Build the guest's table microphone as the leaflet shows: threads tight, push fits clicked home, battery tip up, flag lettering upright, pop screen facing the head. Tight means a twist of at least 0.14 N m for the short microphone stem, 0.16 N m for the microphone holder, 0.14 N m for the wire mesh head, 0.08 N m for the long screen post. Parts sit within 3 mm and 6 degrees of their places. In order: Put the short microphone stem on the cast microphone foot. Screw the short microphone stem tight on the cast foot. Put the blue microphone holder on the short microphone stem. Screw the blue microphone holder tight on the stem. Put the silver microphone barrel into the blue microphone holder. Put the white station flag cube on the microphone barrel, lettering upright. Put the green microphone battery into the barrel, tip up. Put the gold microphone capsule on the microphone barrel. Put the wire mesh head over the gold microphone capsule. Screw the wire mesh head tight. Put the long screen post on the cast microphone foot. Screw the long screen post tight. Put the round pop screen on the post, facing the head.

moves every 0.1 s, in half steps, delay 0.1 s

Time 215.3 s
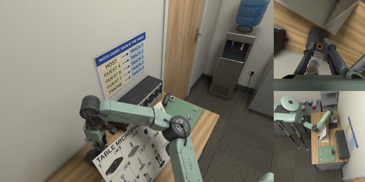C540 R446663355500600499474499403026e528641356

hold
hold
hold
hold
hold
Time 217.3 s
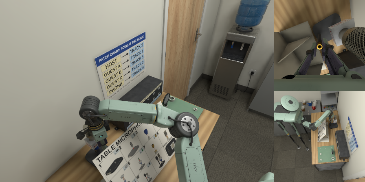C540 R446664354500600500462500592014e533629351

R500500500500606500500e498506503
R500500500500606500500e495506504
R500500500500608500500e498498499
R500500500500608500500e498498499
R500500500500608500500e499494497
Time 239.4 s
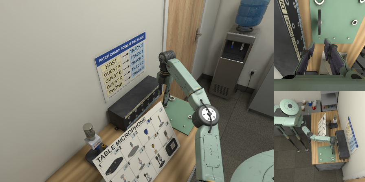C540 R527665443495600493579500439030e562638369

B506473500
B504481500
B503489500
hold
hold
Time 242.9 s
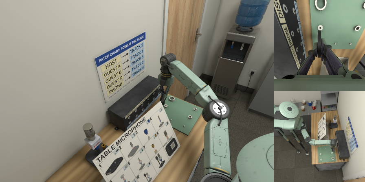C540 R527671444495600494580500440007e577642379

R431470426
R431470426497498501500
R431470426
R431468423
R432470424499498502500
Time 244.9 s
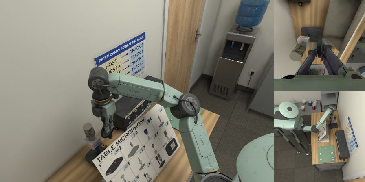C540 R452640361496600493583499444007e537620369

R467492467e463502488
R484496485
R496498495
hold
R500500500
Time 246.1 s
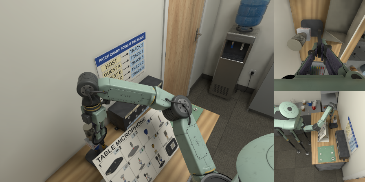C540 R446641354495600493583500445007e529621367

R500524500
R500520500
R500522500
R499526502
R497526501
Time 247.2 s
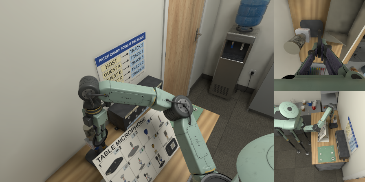C540 R446644354495600493583500444007e530622368

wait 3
R500496500
hold
hold
R500498500
R500500500500500500525
hold
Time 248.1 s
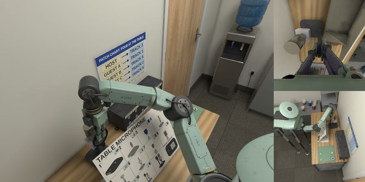C540 R446644354495600493583500445007e530622368

hold
hold
hold
hold
R500498500
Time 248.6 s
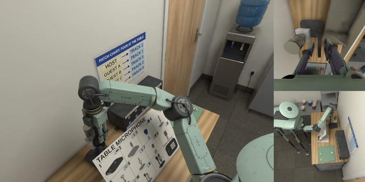C540 R446644354495600493583500445032e530622368

R498486499496504502500
R498468496493508507500
R500442493488512511500
R504422486483516515500e510488495
R516416475479518518500e521492501
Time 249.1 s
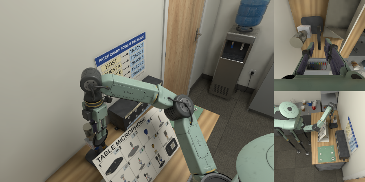C540 R446634353488598486579501439032e531620367

R532422468479518518500e536494506
R550436470482518517500e558498513
R564452474483516515500e574506518
R559472485485512512500
R541488495489508507500
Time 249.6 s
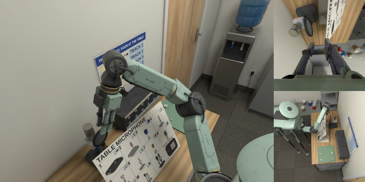C540 R456618346471592474569501428032e543619369

R520498498
hold
hold
R500500500500500500500
hold
hold
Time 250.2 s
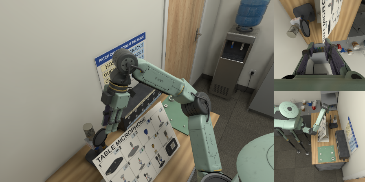C540 R462616346467590471566500425032e549620371

hold
hold
hold
hold
hold
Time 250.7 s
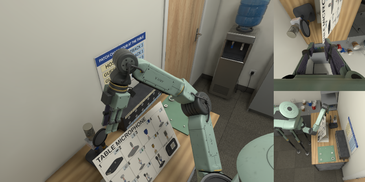C540 R462616346467590471566500425032e549620371

hold
hold
hold
hold
hold
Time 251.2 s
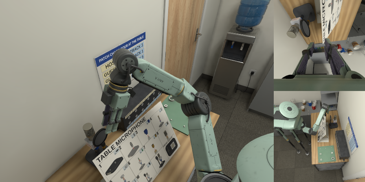C540 R462616346467590471566500425032e549620371

done
